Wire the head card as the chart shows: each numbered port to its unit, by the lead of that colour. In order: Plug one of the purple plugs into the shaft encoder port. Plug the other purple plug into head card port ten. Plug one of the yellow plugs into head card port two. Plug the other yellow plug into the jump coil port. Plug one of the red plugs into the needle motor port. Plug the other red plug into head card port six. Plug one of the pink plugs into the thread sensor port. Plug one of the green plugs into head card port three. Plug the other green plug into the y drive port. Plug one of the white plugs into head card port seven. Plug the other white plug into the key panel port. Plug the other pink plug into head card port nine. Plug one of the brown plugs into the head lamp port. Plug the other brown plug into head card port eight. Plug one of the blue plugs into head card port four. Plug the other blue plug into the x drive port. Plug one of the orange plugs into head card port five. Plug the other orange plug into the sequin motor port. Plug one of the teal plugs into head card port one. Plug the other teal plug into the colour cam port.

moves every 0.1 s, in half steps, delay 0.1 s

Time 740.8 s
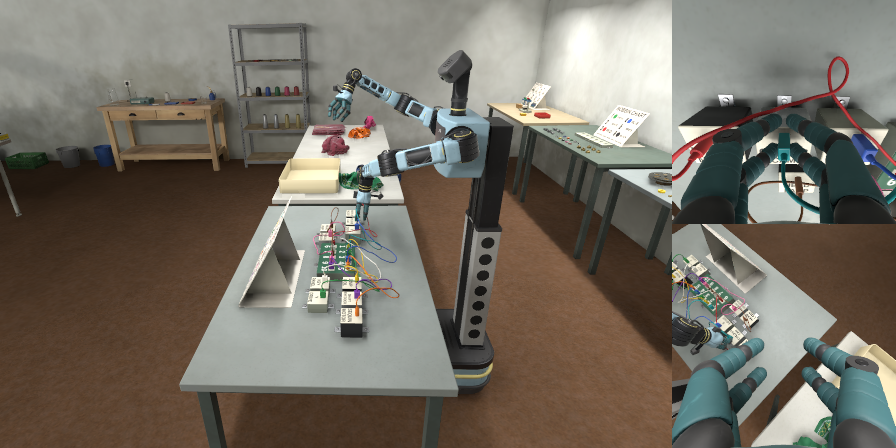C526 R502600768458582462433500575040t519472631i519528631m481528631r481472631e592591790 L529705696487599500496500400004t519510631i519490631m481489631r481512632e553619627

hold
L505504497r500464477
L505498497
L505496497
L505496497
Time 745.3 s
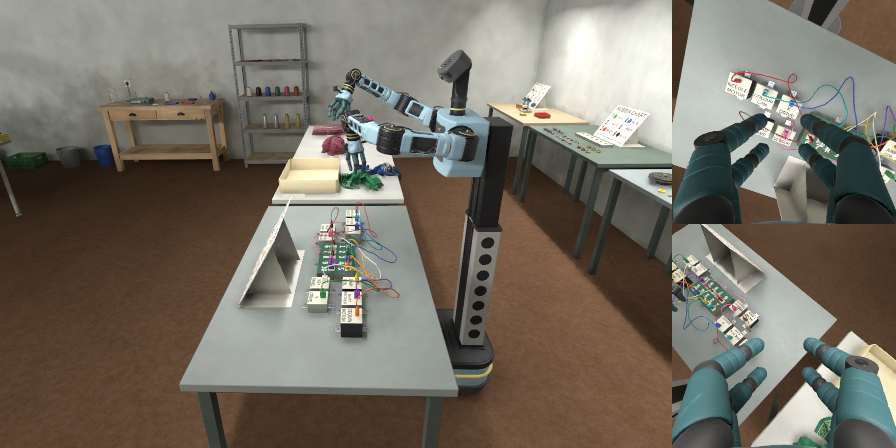C526 R502600769458582462433500575040t519472631i519528631m481528631r481472631e592591790 L522638676511599506538501408033t519525631i519475631m481475631r481524631e550591606

L452488365511412483500e527506391
L451496363514412484500
L451496363515412485500
L450496361516412487500
L450496361518412491500
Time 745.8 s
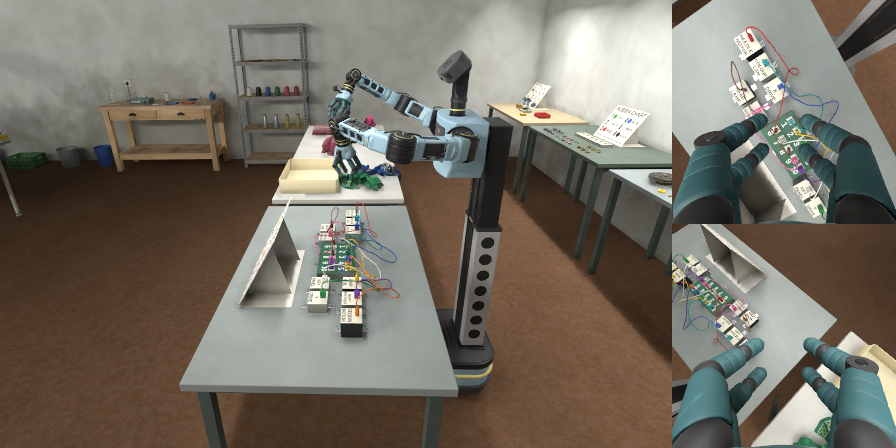C526 R501600769458582462433500575040t519472631i519528631m481528631r481472631e592591790 L511636649514596523585500447033t519525631i519475631m481475631r481524631e556593583

L451498359519412493500e559512410
L452498356521412496500
L454496355520412499500
L454488355520412503500
L455472359518414504500
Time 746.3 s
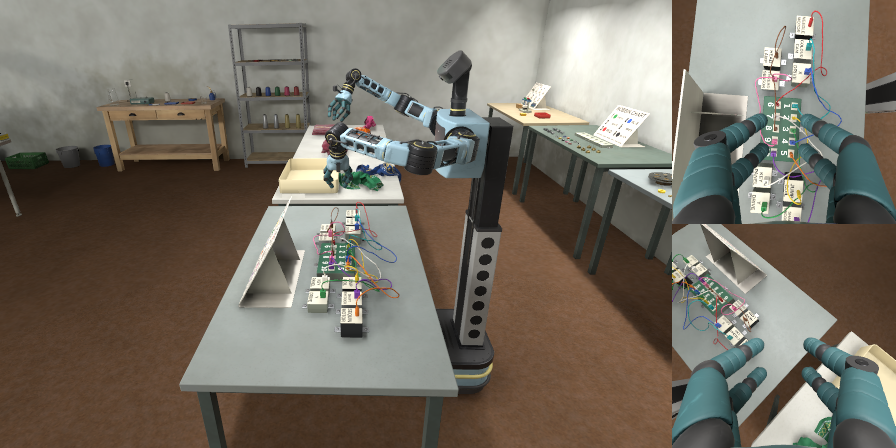C526 R501600768458583462433500575040t519472631i519528631m481528631r481472631e592592790 L501635621497591541600500508033t519525631i519475631m481475631r481524631e568596564

L461434369517424507500
L467396386515434508500e540474472
L473364406513446507500
L480350423511456508500
L484362439508466507500
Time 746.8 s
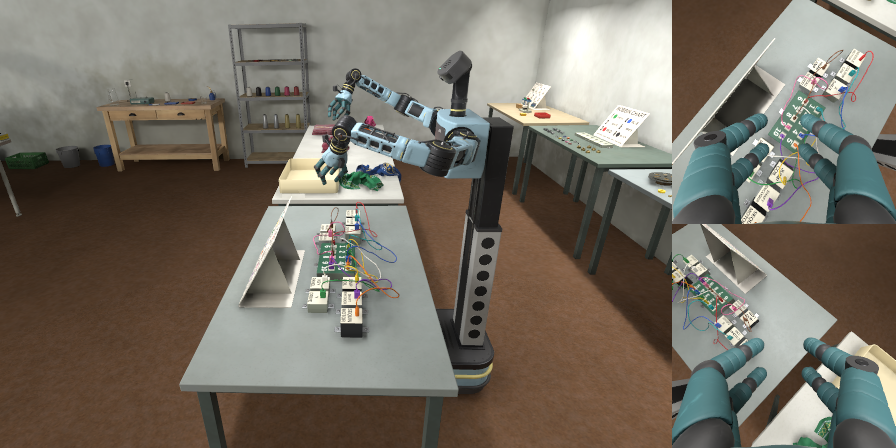C526 R502600768458583462433500575040t519472631i519528631m481528631r481472631e592592790 L492618596472585544584500555033t519525631i519475631m481475631r481524631e579594555

L489388454505474506500
L494430471
L498464488
L501486497500498500500
hold
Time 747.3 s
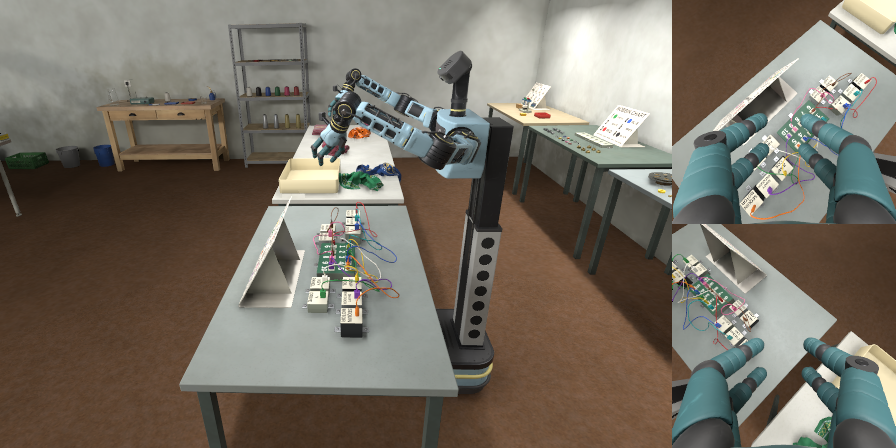C526 R501600768458583462433500575040t519472631i519528631m481528631r481472631e592592790 L490600588463583542575500566033t519525631i519475631m481475631r481524631e579588557

hold
hold
hold
hold
L503500501
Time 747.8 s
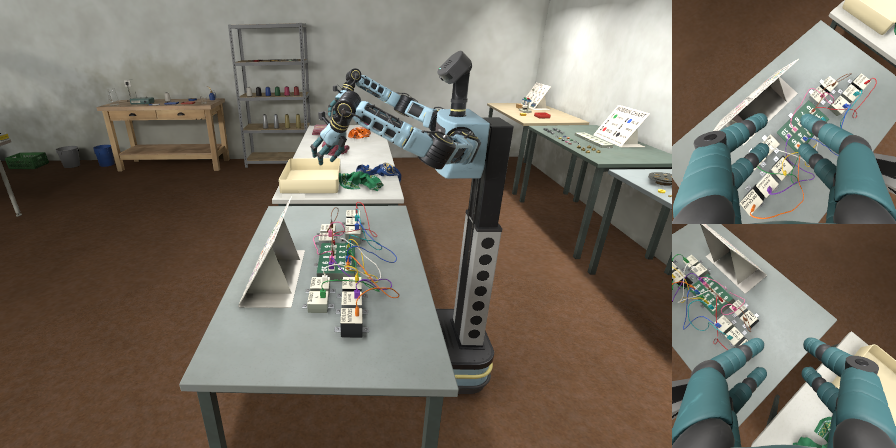C526 R501600768458583462433500575040t519472631i519528631m481528631r481472631e592592790 L490600589463583542575500566033t519525631i519475631m481475631r481524631e579588557

hold
hold
L503500501
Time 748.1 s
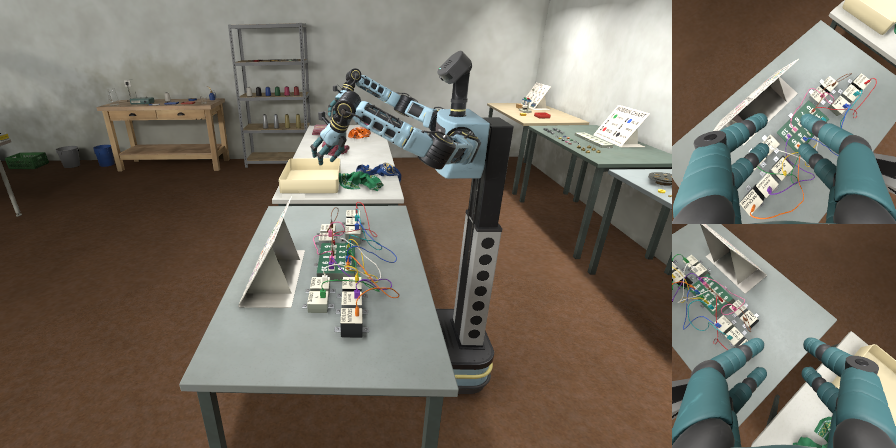C526 R501600768458583462433500575040t519472631i519528631m481528631r481472631e592592790 L490600589463583542575500566033t519525631i519475631m481475631r481524631e578588557

done
